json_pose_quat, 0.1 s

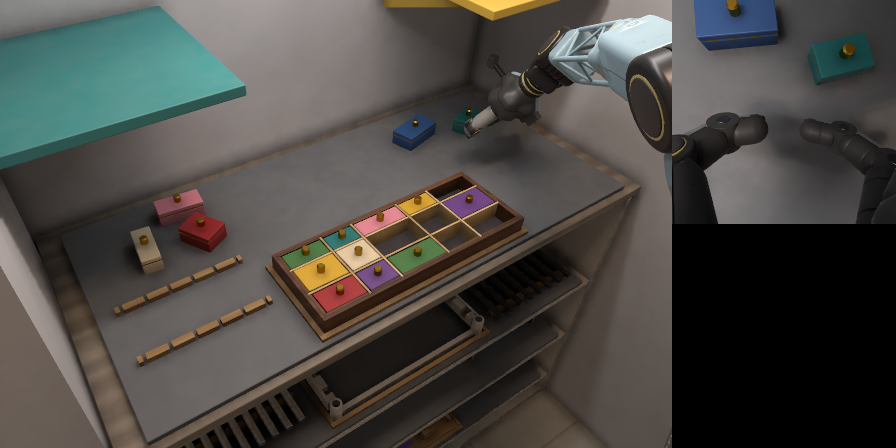R 754 -463 90, 54 -13 -83, -21 -98 1, 27, tips 0 -27 158, 30 125 157, 0 24 160, -30 122 159. Camera 316 611 793, 46 -58 -67, -78 -63 0
{"arm": {"position": [0.754, -0.463, 0.090], "rotation": [0.037, 0.951, -0.100, 0.289], "gripper": 0.027, "thumb": [0.000, -0.027, 0.158], "index": [0.030, 0.125, 0.157], "middle": [0.000, 0.024, 0.160], "ring": [-0.030, 0.122, 0.159]}}

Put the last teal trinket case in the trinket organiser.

{"arm": {"position": [0.777, -0.506, 0.088], "rotation": [0.027, 0.938, -0.058, 0.340], "gripper": 0.028, "middle": [0.000, 0.025, 0.160], "ring": [-0.030, 0.125, 0.156]}}
